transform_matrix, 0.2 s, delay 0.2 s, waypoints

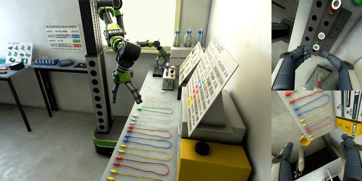R 341 -879 322, 17 -27 -95, 91 -33 26, 126, tips 0 -75 146, 12 74 147, -12 74 147. L 502 214 119, -10 -2 -99, 96 24 -11, 28, tips 0 23 145, 12 -22 147, -12 -22 147. Base. Camera 499 -1583 757, -13 87 -47, 99 13 -3
right matrix: 0.382 0.909 0.170 0.341 0.905 -0.330 -0.269 -0.879 -0.189 0.256 -0.948 0.322; gripper: 0.126; thumb: 0.000 -0.075 0.146; index: 0.012 0.074 0.147; middle: -0.012 0.074 0.147
left matrix: -0.246 0.964 -0.103 0.502 0.969 0.244 -0.025 0.214 0.001 -0.106 -0.994 0.119; gripper: 0.028; thumb: 0.000 0.023 0.145; index: 0.012 -0.022 0.147; middle: -0.012 -0.022 0.147
base: 0.000 0.000 0.000

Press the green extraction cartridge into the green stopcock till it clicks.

right matrix: 0.382 0.908 0.170 0.342 0.905 -0.330 -0.270 -0.879 -0.189 0.256 -0.948 0.322
left matrix: -0.246 0.964 -0.099 0.502 0.969 0.245 -0.023 0.213 0.002 -0.102 -0.995 0.110; thumb: 0.000 0.022 0.145; index: 0.012 -0.022 0.146
